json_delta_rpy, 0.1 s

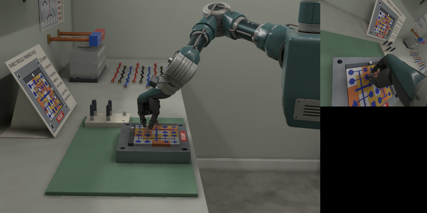R 499 -109 949, 4 0 -100, 90 -43 4, 1, tips 15 35 124, 16 57 125, 7 45 63, -10 43 56, -22 42 51. Base. Camera 162 1100 1382, 23 -93 -29, -97 -25 2

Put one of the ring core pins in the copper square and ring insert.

{"arm": {"position": {"x": 0.1, "y": 0.2, "z": -1.0}, "grip": 0.00}}
